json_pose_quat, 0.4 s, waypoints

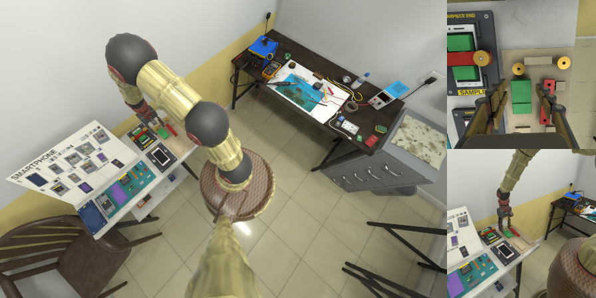R 611 -64 877, 0 0 -100, -24 -97 0, 56. Camera 7 142 1736, 17 -32 -93, -87 -49 0
{"arm": {"position": [0.611, -0.064, 0.877], "rotation": [0.001, 0.993, -0.119, -0.001], "gripper": 0.056}}

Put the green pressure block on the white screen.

{"arm": {"position": [0.610, -0.062, 0.856], "rotation": [0.002, 0.993, -0.119, 0.000]}}
